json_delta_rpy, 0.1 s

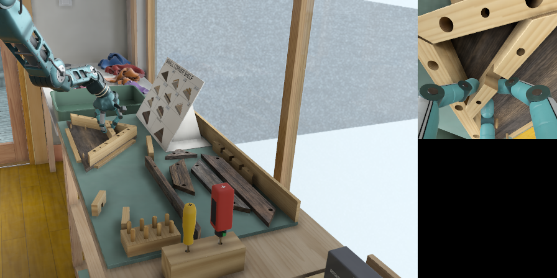R 417 433 59, 0 19 -98, -100 -2 -1, 22, tips 0 -21 152, 16 9 151, -16 9 152. Base. Camera 116 -1229 725, 38 84 -39, 92 -39 4

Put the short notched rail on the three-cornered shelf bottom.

{"arm": {"position": {"x": 0.2, "y": 0.0, "z": -0.5}, "grip": 0.05, "middle": {"middle_x": 0.0, "middle_y": -1.0, "middle_z": -0.8}}}
